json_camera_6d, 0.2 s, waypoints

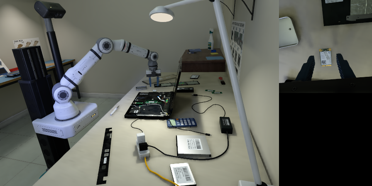R 116 -65 1454, 9 93 35, 100 -7 -6, 46. Base. Camera 505, -9 -93 -35
{"arm": {"position": [0.116, -0.065, 1.454], "rotation": [0.034, -0.354, 0.934, 0.996, -0.069, -0.063], "gripper": 0.046}, "base": [0.000, 0.000, 0.000]}

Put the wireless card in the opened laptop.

{"arm": {"position": [0.118, -0.046, 1.460], "rotation": [0.027, -0.354, 0.935, 0.996, -0.072, -0.056], "gripper": 0.046}, "base": [0.000, 0.000, 0.000]}
